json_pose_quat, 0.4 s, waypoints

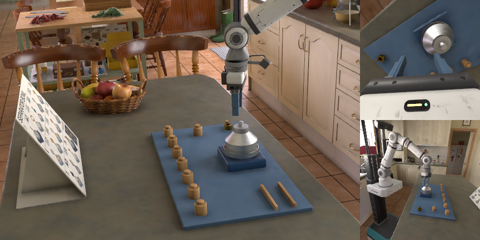R 571 41 1065, 0 0 -100, 8 100 0, 66. Base. Camera 490 1556 1646, 16 -91 -38, -99 -15 -5
{"arm": {"position": [0.571, 0.041, 1.065], "rotation": [0.001, -0.038, -0.999, -0.002], "gripper": 0.066}, "base": [0.000, 0.000, 0.000]}

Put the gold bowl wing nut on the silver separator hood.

{"arm": {"position": [0.601, -0.093, 1.010], "rotation": [0.001, 0.094, -0.996, 0.000]}}
